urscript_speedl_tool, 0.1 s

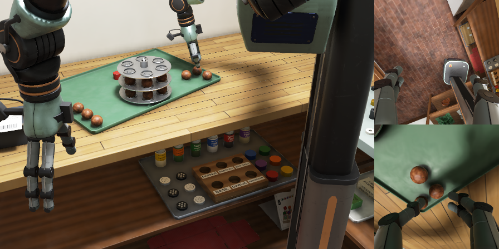R 32 696 1589, 24 97 2, -8 0 100, 43, tips 0 -31 145, 12 30 147, -12 29 147. L -219 466 608, 0 100 0, 9 0 100, 126, tips 0 75 145, 12 -74 147, -12 -74 147. Base. Camera 1620, 0 52 85, 100 1 0

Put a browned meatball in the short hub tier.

speedl(in_tool([0.000, -0.002, 0.010, 0.00, 0.00, 0.00]), a=5) # right
rq_move(167) # right
set_thumb([0.000, 0.000, 0.000]) # right
set_index([0.000, 0.000, 0.000]) # right
set_middle([0.000, 0.000, 0.000]) # right
speedl(in_tool([0.000, 0.000, 0.000, 0.00, 0.00, 0.00]), a=5) # left
rq_move(0) # left
set_thumb([0.000, 0.000, 0.000]) # left
set_index([0.000, 0.000, 0.000]) # left
set_middle([0.000, 0.000, 0.000]) # left
set_base([0.000, 0.000, 0.00])
